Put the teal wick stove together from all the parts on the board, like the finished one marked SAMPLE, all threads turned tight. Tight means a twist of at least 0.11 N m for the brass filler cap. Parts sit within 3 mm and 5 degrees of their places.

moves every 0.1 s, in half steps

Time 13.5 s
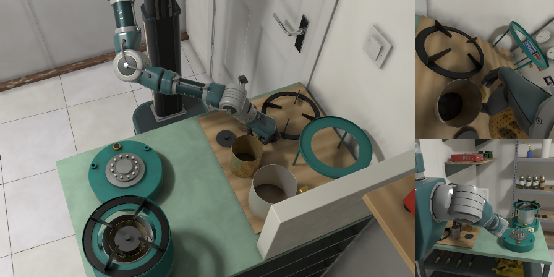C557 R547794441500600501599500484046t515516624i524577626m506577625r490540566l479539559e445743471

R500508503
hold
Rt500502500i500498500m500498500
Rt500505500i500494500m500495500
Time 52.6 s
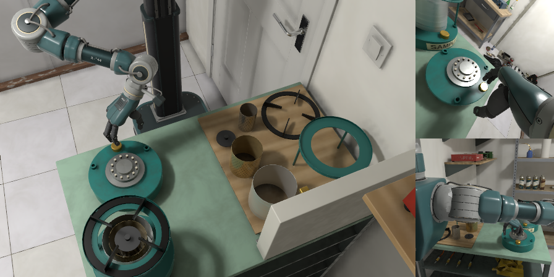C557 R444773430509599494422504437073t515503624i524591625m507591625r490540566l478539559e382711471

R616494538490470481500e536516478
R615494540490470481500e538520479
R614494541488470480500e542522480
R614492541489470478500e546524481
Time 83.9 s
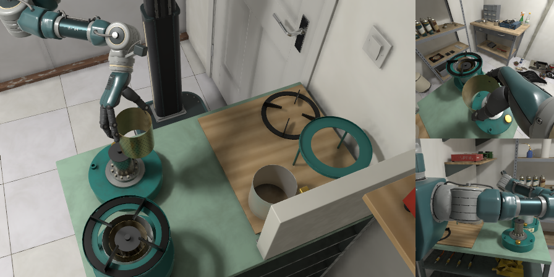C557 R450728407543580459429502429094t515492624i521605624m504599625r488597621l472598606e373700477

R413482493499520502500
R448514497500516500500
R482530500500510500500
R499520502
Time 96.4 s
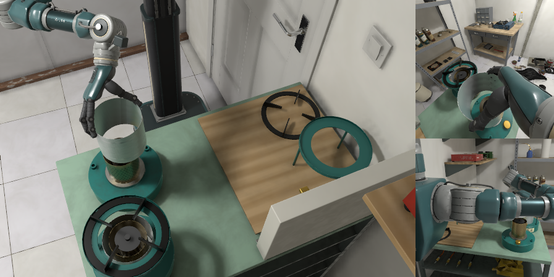C557 R442722405545575452425504434096t515476617i522615619m504614621r487611620l472606601e367698482

R488534505499508502500
R503518503t497515505i497480506m502487503r502489503
hold
R501498506
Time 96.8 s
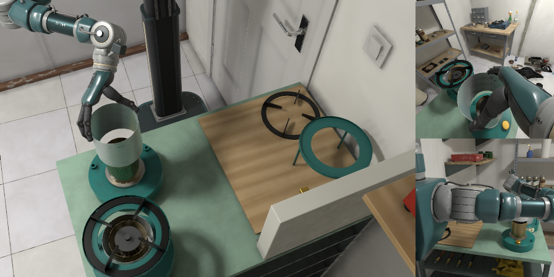C557 R440727405543576451423503437096t516475617i521615619m504614622r487611620l472606601e367699483

hold
R499502504
R500518503e497496503
R499540504499500502500
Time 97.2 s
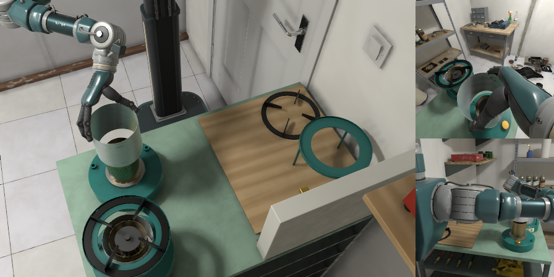C557 R440729405543576451423503437096t516475617i521615619m504614622r487610620l472606601e367699483

R498564506
R499582507
R499588504
R502586504
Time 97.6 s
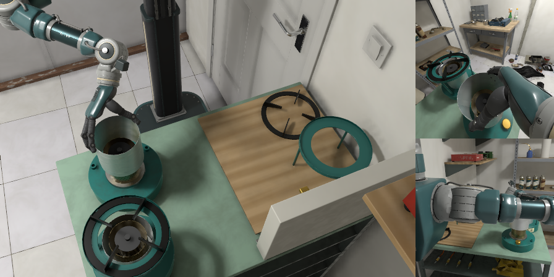C557 R440744405543576450423502437096t516475617i521615619m504614622r487610620l472606601e367702484

R502576504
R503562505
R501542506
R501528506
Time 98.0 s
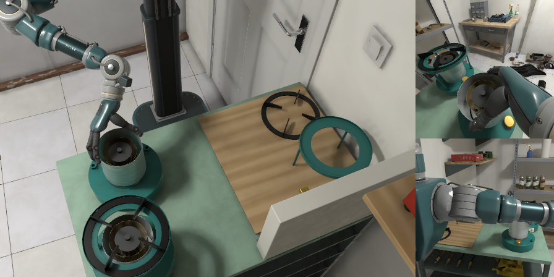C557 R440758405543576450423502437096t516475617i521615619m504614622r487610620l472606601e368706483

R500520503
R500518503t495516505m503486502r502488503
R503510503
R502502504
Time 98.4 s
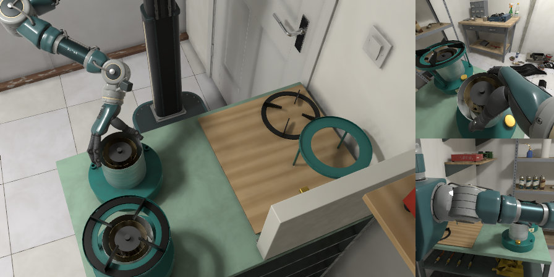C557 R440761405542575450423502437096t516475617i521615619m504614622r488610620l472606601e368707483

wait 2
Rt500509504i498490504m501493502r501494502
Rt499500500i499500500m499500500r499500500
R502500504500500500500t500499499i500501499m500501499r500501499l500501499
Rt498499499i500501499m500501499r500501499l500502499
Rt498498498i499500499m500501498r500501499l500503498
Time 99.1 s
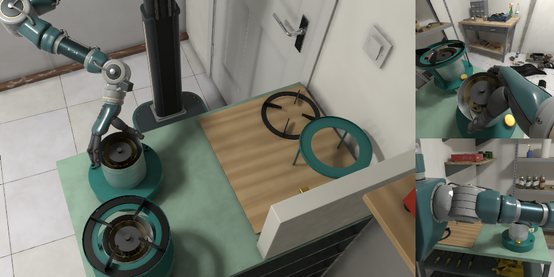C557 R440762406542576450423502437096t518473615i522618617m504616620r488613619l471608600e368707483

Rt496498498i499501499m500502498r500502499l500503498
Rt500494495i499507494m500509493r500509493l500510491
Rt497495495i499510492m500509493r500512491
Rt497495495i500506495l499509492
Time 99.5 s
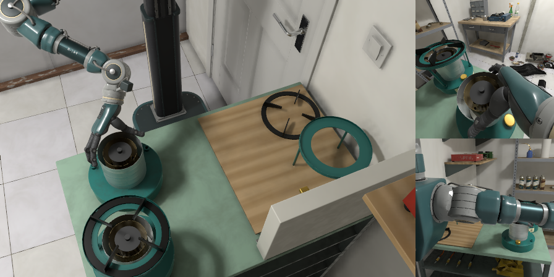C557 R440762406542576450423502437096t516467610i521626610m504625613r488623611l472615594e368707483

Rt497498497i500501500m500502498r500505496
R502490501t498500499i500498502
R500474503t499502500l499504496e496484502
R498456506t500502502l499504496
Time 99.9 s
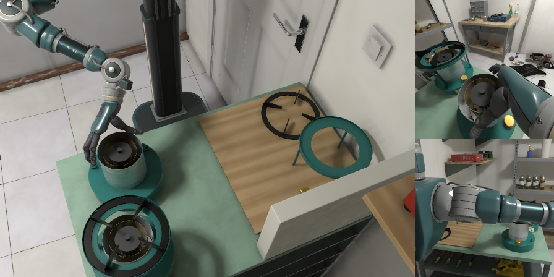C557 R439759406542576450422502437096t513466608i521625611m504626613r488626609l471619590e368706483

R495446512t501502502
R491448514
R493454512t501501502
R495470509t501501501
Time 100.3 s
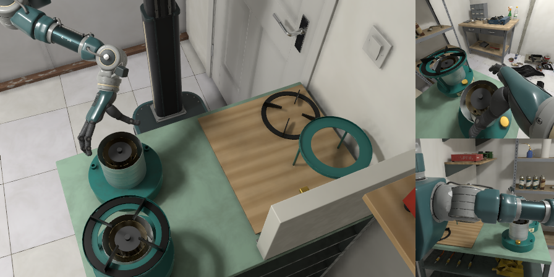C557 R438749408542576450423502437096t515468611i521625612m504626612r488626609l470621588e366702485

hold
R502496504
hold
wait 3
Rt500500501i500499501
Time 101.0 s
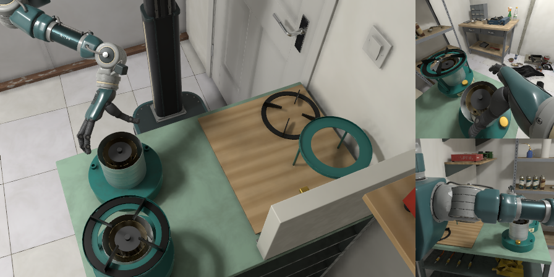C557 R438748408542576450423502437096t515468611i521625612m504626612r488626609l470621588e365701486

Rt500504504i501495505m500497503r500491504l500498502
Rt502510508i502489509m501491507r500455507l501482513
Rt498516509i502481511m502488509r501423483l505441514
Rt501515508i502489507m502486509r502430459l508423485
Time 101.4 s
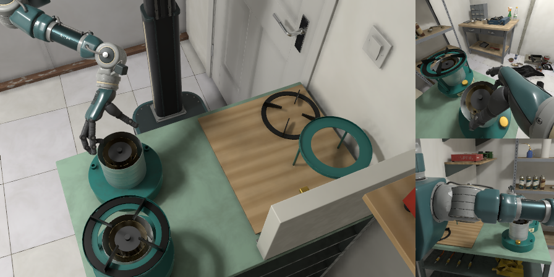C557 R438748408542576450423502437096t515481620i523610622m506616621r489560605l473579605e365702486

R500498503t502510505i501492504m501489506r501463454l506442458
Rt502504502r501491473l503478460
Rt499501500l501498481
Rt498500500l501501496
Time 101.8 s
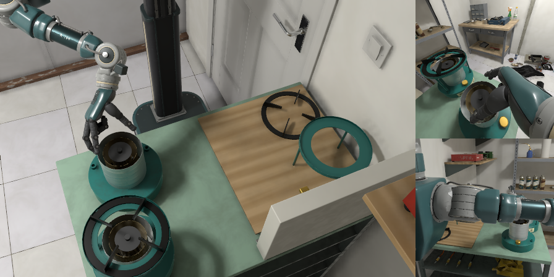C557 R438748408542576450423502437096t516487623i524606624m506607625r490540567l478539561e365701486

R512496505503500497500t499506501i500494501m500494500r501500498l501500498
R532492508505502491500t500511501i500489501m500488500
R562490512508504484500t500510501i500488501m500487500r500500499
R591496518513506475500t500511500i500488500m500487500
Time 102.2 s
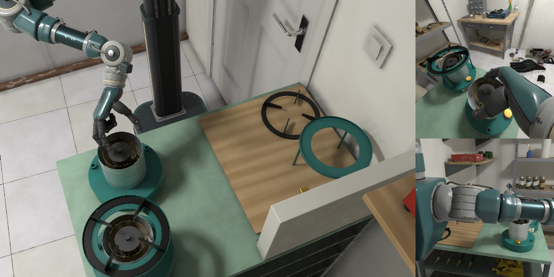C557 R446747409548574453422511438081t515498624i524594626m506594625r490540566l479539560e368703483

R609498522515508469500t499513500i500488500m500488500e553522448
R615502524515508469500t500512500i500489500m500488500
R615500524515508469500t500512500i500489500m500488500
R616502525517508467500t500506500i500494500m500493500
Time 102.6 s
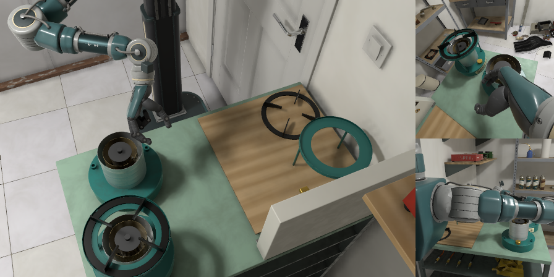C557 R470747414561567458424535446051t515513624i524579626m506579625r490540566l479539560e380709472

R616500525517508467500t500508500r500500499l500500499e571528457
R615502524515506469500t500499500i500498500m500499500r500500501
R615500524515506469500t500503500i500496500m500497500r500500501e576552474
R616502525517508467500t500506499r500501500e585580487
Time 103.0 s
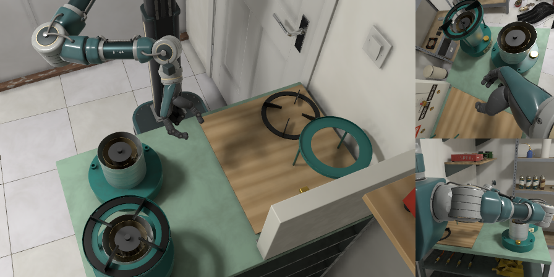C557 R491747418572558461430555453046t515516624i524576626m506577625r490540566l479539559e396716464

R616502525517508467500t501519497i499491498m500491498r500500497l500501498e594596499
R616502525515508469500t500500501i500499500m501500500r500500499l500500501e602600511
R616502525515508469500t500496501i500502500m500501501r500500501e607598523
R616502525517508467500e615594537
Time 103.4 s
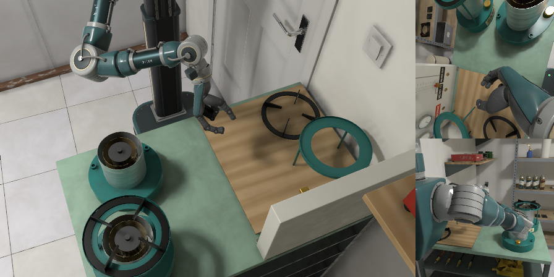C557 R518747423582544463445576466038t515521624i523573625m506574625r490540566l478539560e417736466

R616504525515508466500r500500501e618588548
R616504525514508467500e621578558
R616504525514508467500e610552552
R616504525517508467500e600534548
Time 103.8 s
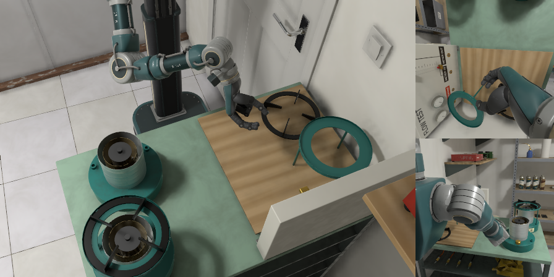C557 R539748427588530463460589477040t515520624i523574625m506574626r490540566l478539560e441751476

R612516524518510466500e595534560
R606534525518510463500e590542579
R590558522517510460500e567546586
R563578518516510461500e533542579
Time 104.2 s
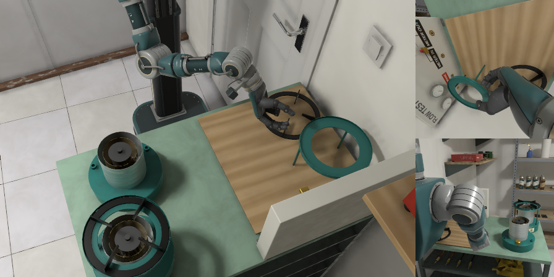C557 R562756432591510460486599493040t515520624i523574625m506574626r490540566l478539560e458759491

R534582509515508469500e506534559
R512568505509506479500e492522535
R502542501505504488500e490514515
R499518502
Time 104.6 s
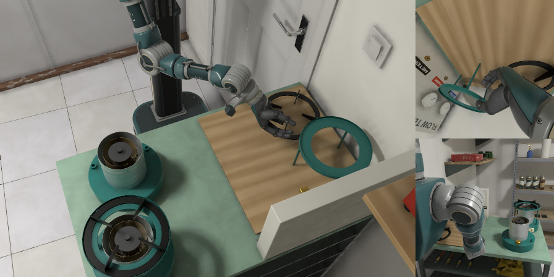C557 R565767433590501457499600500040t515520624i523574625m506574626r490540566l478539560e459764500

hold
hold
R522498495
R543500486498500499500
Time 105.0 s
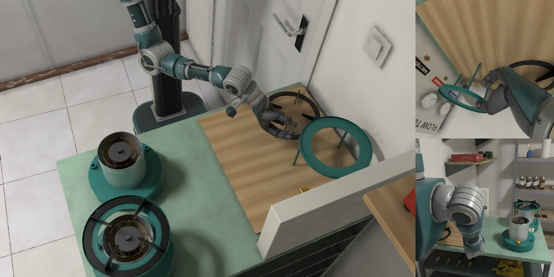C557 R567767432590500457500600500040t515520624i523574625m506574626r490540566l478539560e459764500

R551498482
R542500483
R534498487e526474480
R526498490e521476481
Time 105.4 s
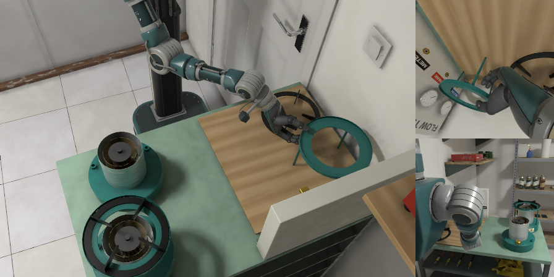C557 R576768428590500457500600500040t515520624i523574625m506574626r490540566l478539560e467758497

R514498496
R507498501
hold
Rt500503500i500498500m500497500
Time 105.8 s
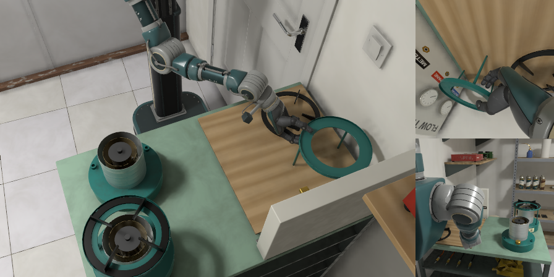C557 R577768427590500457500600500040t515520624i523574625m506574626r490540566l478539560e469757495

Rt500505500i500496500m500494500
Rt500505500i500496500
Rt500505500i500496500m500494500
Rt500504500i500496500m500494500
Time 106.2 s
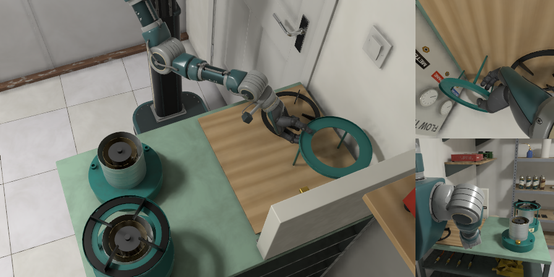C557 R577768427590500457500600500027t515526624i523569625m506567626r490540566l478539560e469757495

Rt500504500i500496500m500494500
Rt500504500i500496500m500494500
Rt500504500i500496500m500494500
Rt500504500i500496500m500494500
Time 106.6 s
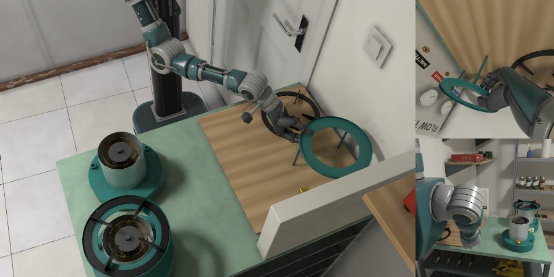C557 R577768427590500457500600500016t516530624i523564625m506559626r490540566l478539560e468757495

Rt500504500i500496500m500494499
Rt499505500i500496500m500494499
Rt499505500i500496500m500495500
Rt500505500i500496500m500498500
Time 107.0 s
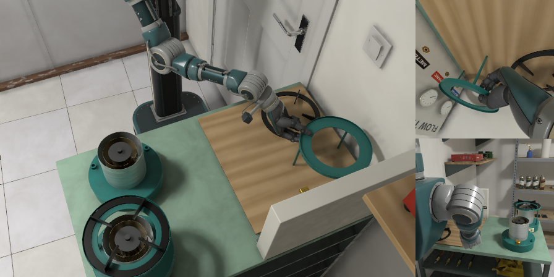C557 R577768427590500457500600500005t515536625i523559625m506553626r490540566l478539560e468757495

Rt500505500i500495500m500501500
Rt500501500i500495500
Ri500495500
Ri500495500
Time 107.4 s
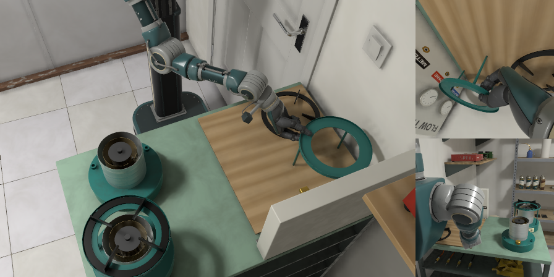C557 R577768427590500457500600500003t515537625i524554626m506555626r490540566l478539560e468757495

Rt501513496i499496498m500494497r500500499l501500499
Rt503524490i498491495m499489494r500500497l501500497
Rt504532485i497487493m499486492
Rm499486492r500500497l501500497
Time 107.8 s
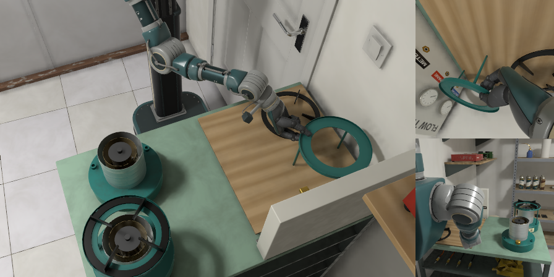C557 R577767427590500457500600500000t515541624i524553625m508553625r490540564l479539557e469756495

Rt504528486r500500497l501500497
Rr500500497
Rr500500497l500500498
Rr500500497l500500498
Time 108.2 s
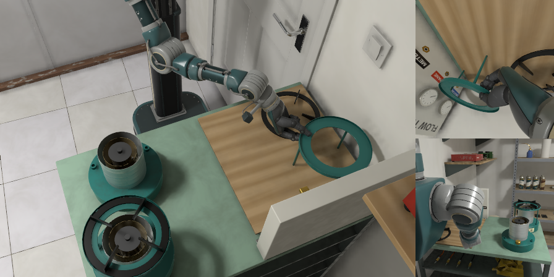C557 R577767427590500457500600500000t515541623i525553625m507553625r490540560l479539554e469756495

hold
R499486502r500501498l500501498
R497462500
R499430502
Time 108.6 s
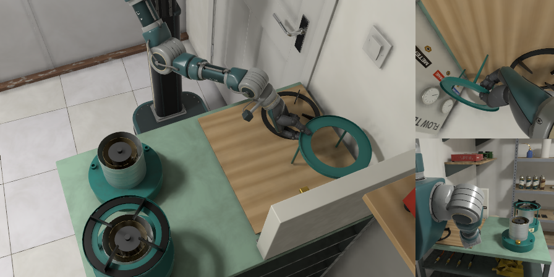C557 R577764427590501457499600500000t516542623i525554625m507554625r490541558l479540552e469756495

R500406503t503526488i495485493m498484492r499501499l500501499
R495392503
R482390503e521482494
R457396499m497485492r500501499l500501499
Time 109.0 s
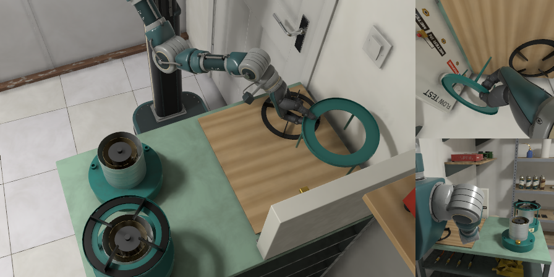C557 R574743427590501457499600500000t516542623i522555625m508553625r490541557l478541551e472753493

R429414496
R401436491e449514477
R384458493e427522476
R375474491e414526481
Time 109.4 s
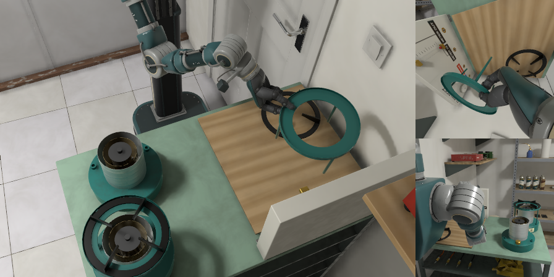C557 R554731426590501456499600500000t516542623i522555625m509553625r490542556l478542551e464755489

R374482493e415526490
R374484493e419524495
R376486494e419522498
R376486494e418518500
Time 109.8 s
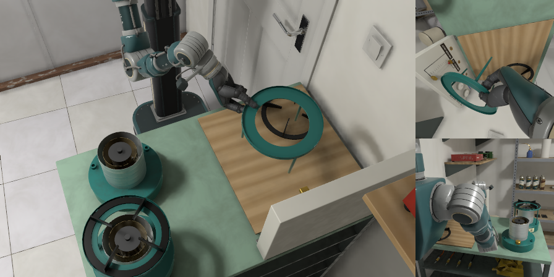C557 R529728424590501457499600500000t517542623i522555625m509553625r490542556l478542551e448759487

R376486494e419514501
R374484493t501526488m496485491r500501499e427512507
R374484493e436512512
R376484494
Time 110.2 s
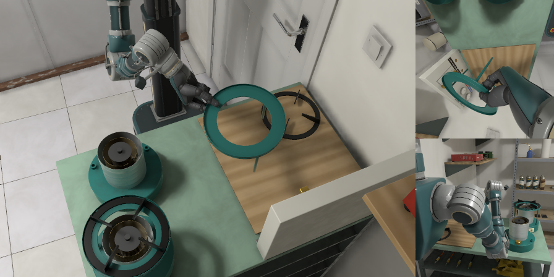C557 R503726422590501457499600500000t516542623i522555625m507553625r490543556l478542551e433761488

R376486494
R374486493
R374486493e410492509
R374484493e410488509
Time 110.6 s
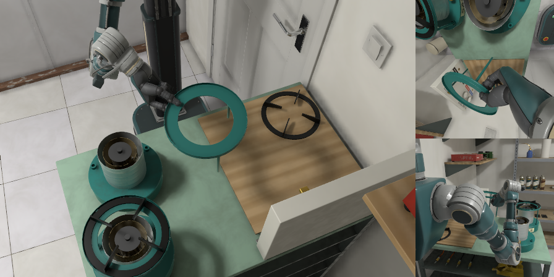C557 R478723420590501457499600500000t516542623i522555625m506553625r490543555l478542550e418761489

R374482493
R376484494
R376484494e424480518
R376484494t501525488i498483492e402468525
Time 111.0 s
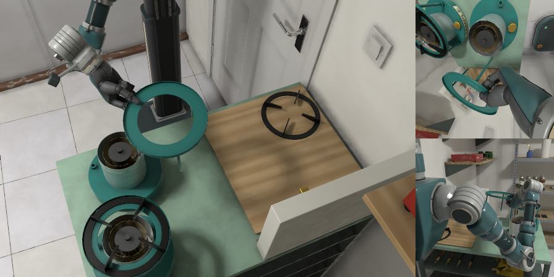C557 R452720418590501457499600500000t516542623i521555625m506553625r490543555l478542550e403758492

R374484493e392458531
R377494495e412466534
R382512496e426472543
R403540495t501524489i501481492e452492549
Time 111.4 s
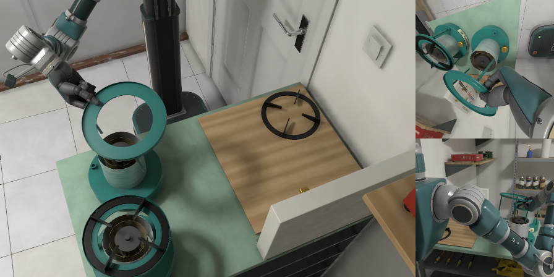C557 R427721416590501457499600500000t515542623i519555625m506553625r490543555l478542550e384750498

R430570497498500499500
R462586500t500524489i502480491
R486582501i503480490m499486492
R500570503
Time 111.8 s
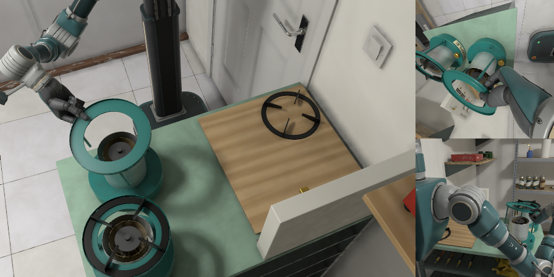C557 R420737415590500457500600500000t516541623i521554625m508553625r490543555l478542550e382754507

R502562504t499524489i500482492
R502558504t498525488i498486493m497484490
R502550504i498487494
R502536504
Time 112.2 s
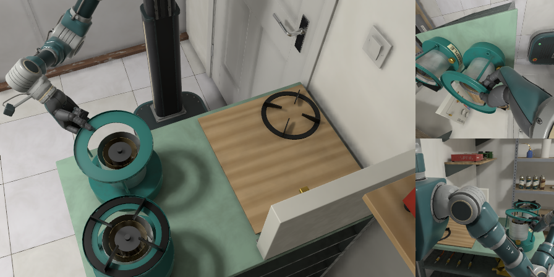C557 R420749415590500457500600500000t515542623i524556625m505553625r490543555l478542550e385758512

R502516504i498485494m500485492
Ri496486494m501486492
hold
hold
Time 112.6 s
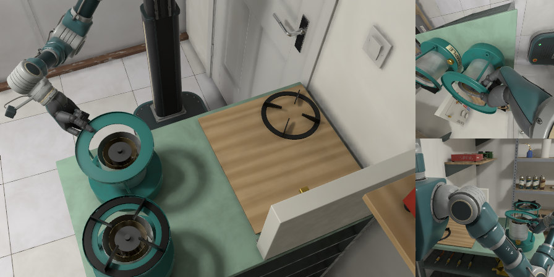C557 R420750415590501457499600500000t514542623i525556625m501553624r490543555l478542550e385759513

Rt501524489i496485494m504488494
hold
R503496503497500497500
R503494503t500523489i496484493m502485492
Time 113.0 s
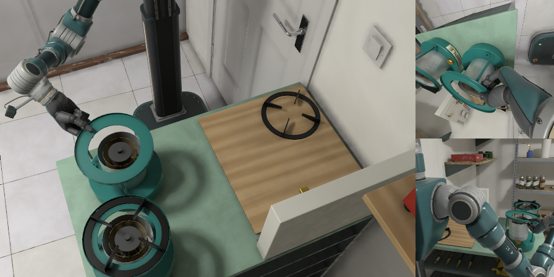C557 R420750415590500457500600500000t514542623i525556626m504554625r490543555l478542550e386759513

hold
hold
hold
R500496503497498497500
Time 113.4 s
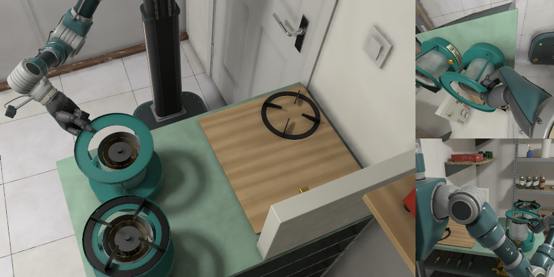C557 R420750415590500457500600499000t515542623i526555625m504554625r490543555l478542550e386759513

R500494503497494497500
R502496501494492498500
R504500501493492499500
R504502501493492499500
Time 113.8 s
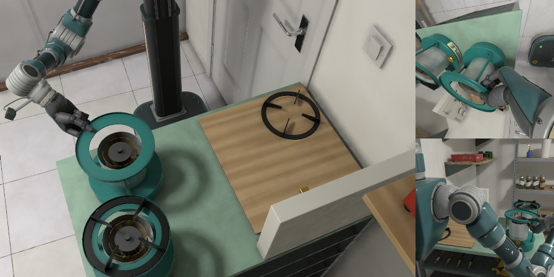C557 R420750415592499462500600496000t515542623i526555625m504554625r490543555l478542550e385759512

R503502503493492499500
R502502501491492498500t500523490i494484493m501484491
R503502503493494496500
R503500503494494498500i495482492
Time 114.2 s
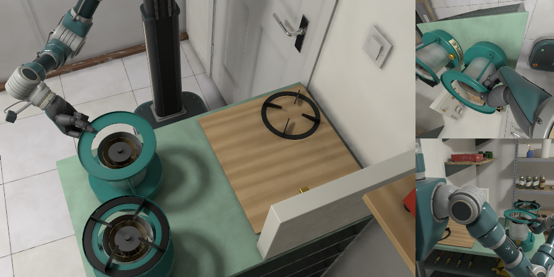C557 R421751415594497467501600492000t515542623i521556625m505553625r490543555l478542550e386759511

R503500503496494499500i498481491m500485491
R502500501496494499500
Ri501480490
hold
